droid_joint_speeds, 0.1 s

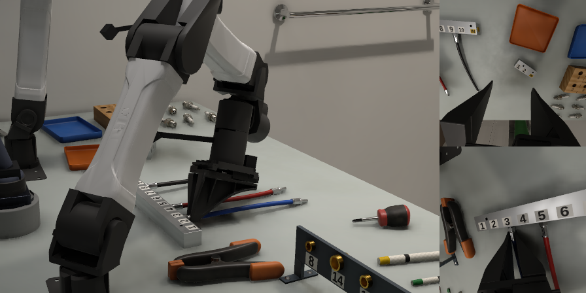R joints 40 40 82 83 93 38, 278 -97 820, -28 -30 -91, -8 95 -29, 10. L joints 12 7 89 84 91 10, 311 242 955, 0 2 -100, 4 100 2, 75. Camera -97 -1124 1278, 36 88 -30, 93 -37 2

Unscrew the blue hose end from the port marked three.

[-0.13, -0.20, 0.25, -0.27, -0.28, -0.32, 1.00, 0.00, 0.00, 0.00, 0.00, 0.00, 0.00, 0.00]
